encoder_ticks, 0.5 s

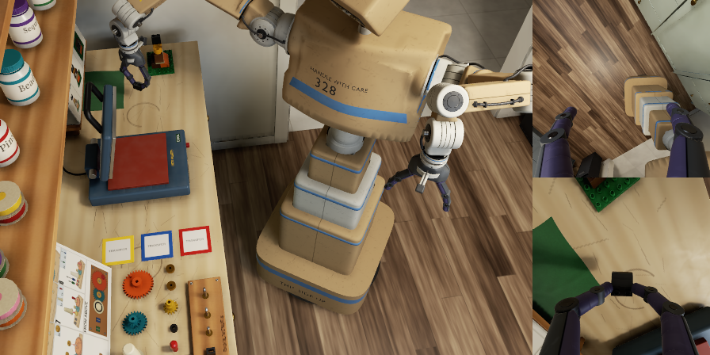R joints 10 114 -50 81 -52 30 -11, 164 -706 88, 1 0 -100, 1 100 0, 25, tips 0 -20 145, 0 21 146. L joints 142 35 -116 109 -84 40 -114, 351 279 273, 0 0 -100, 0 -100 0, 126, tips 0 75 146, 0 -74 147. Torso joints 480. Base. Camera 1201 250 1356, -55 -25 -80, -43 90 1
2157,3350,1483,2966,1451,2389,1920,25,0,-20,145,0,21,146,3669,2448,727,3283,1096,2503,751,126,0,75,146,0,-74,147,480,0,0,2048

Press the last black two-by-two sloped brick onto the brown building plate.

2277,3490,1177,2994,1599,2502,1594,10,0,8,131,0,-21,122,3668,2447,726,3282,1097,2502,751,126,0,75,146,0,-74,147,480,0,0,2048
